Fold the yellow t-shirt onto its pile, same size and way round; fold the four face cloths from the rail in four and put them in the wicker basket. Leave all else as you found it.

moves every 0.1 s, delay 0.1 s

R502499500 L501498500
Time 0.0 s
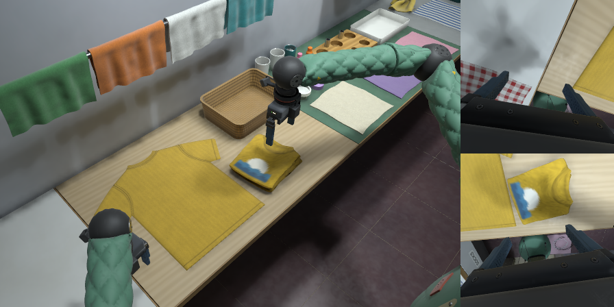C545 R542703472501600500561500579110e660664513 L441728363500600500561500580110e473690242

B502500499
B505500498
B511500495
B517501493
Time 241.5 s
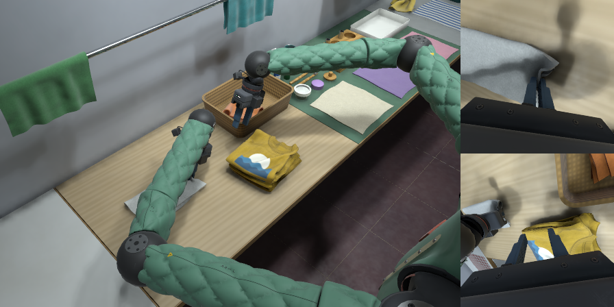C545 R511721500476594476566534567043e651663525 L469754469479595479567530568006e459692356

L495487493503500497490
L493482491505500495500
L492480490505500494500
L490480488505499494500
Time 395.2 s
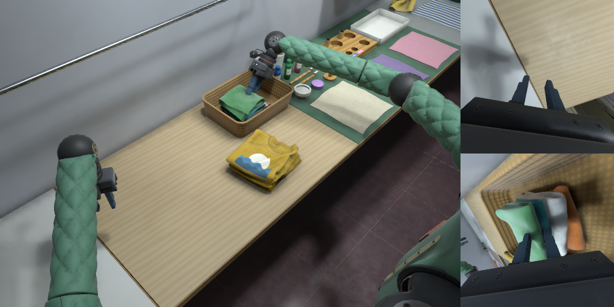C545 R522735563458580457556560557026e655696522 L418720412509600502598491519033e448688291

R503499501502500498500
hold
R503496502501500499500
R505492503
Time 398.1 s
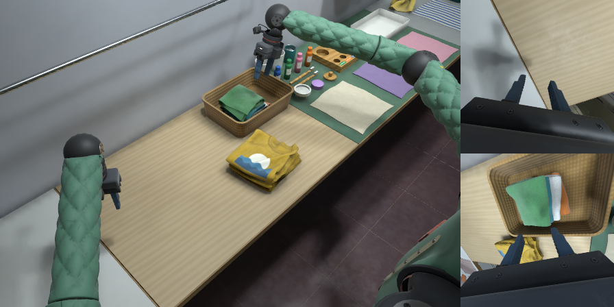C545 R532707553480596482563527573055e663676525 L421717409503600501599497515047e448686287

R518486479505494500505 L511484488500504506507
R518486480506494500500 L511484488499504506500
R517485479506494500505 L512484487499504507506
R517484480505494500500 L512484487500504507500
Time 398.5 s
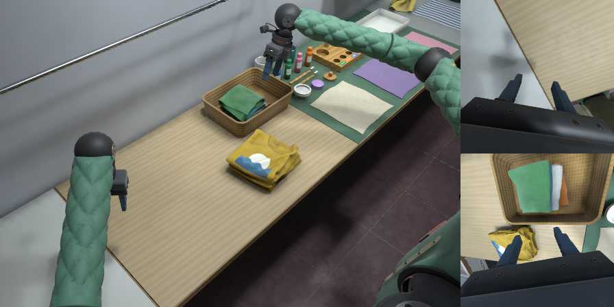C545 R539702544481597488556521580065e671674525 L425711404494600501599506509060e448684281

R518485479505493500505 L512484487500504506506
R518485480505493500500 L511484488499504506500
R517485479505494501505e511494499 L511484487499504506506e500491495
R517485480505494500500 L511484487500504506500
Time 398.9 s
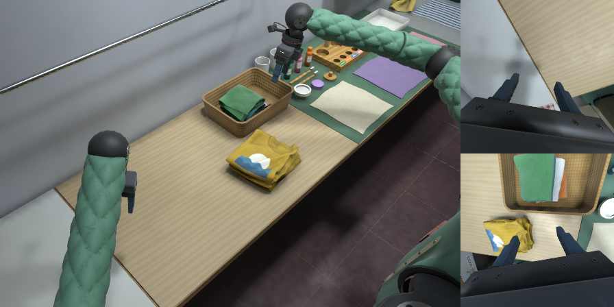C545 R546696536481598495548514587075e679672525 L430704399485599501599515503072e449681276

R518485479506494500505 L512483487500504506506
R517485479506494500500 L512484488500504506500
R517486480505494500504 L511484488500504506505
R515487482505494500500 L510485489499504505500
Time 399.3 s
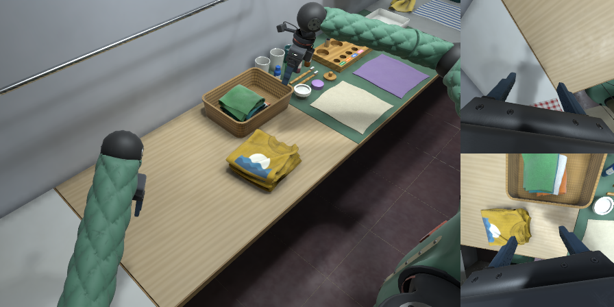C545 R553690528481598502540506591085e686669524 L435698394476597502597524498084e450677271

R514488484504495500500 L509487490499503505500
R510491488503496500500 L507491493
R506494492 L505494496500501502500
R503497496 L502497498
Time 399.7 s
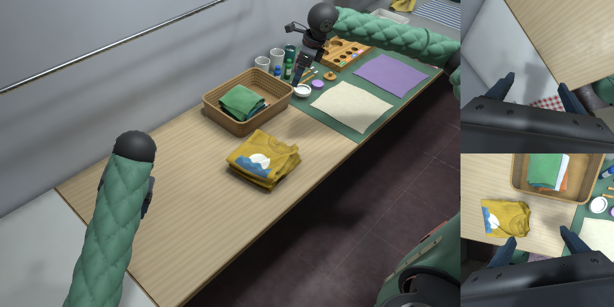C545 R558686521480598506534501594089e690667523 L438693390470595502595531494089e450675267

R502498499500500500500 L501498499
hold
hold
hold
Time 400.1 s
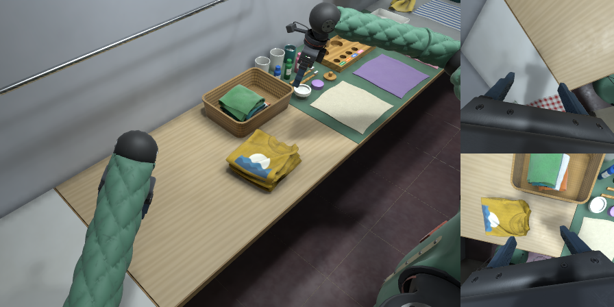C545 R559685521480598506533500594089e691667523 L438693390469595503595531493089e450675267

hold
hold
hold
hold
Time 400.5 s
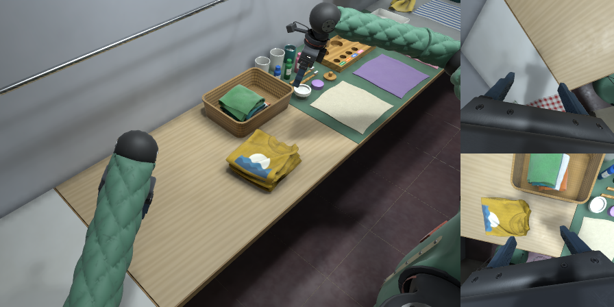C545 R559685521480598506533501594089e691667523 L438693390469595503595531493089e450675267

hold
hold
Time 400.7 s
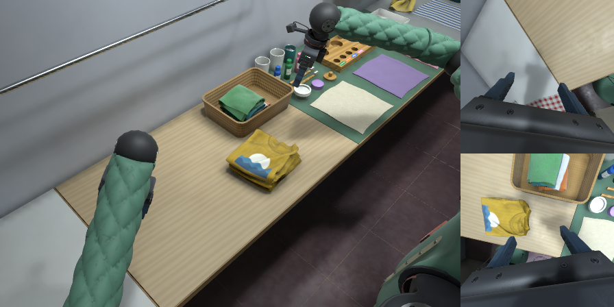C545 R559685521480598506533501594089e691667523 L438693390469595503595531493089e450675267

hold
hold
hold
hold
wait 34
done
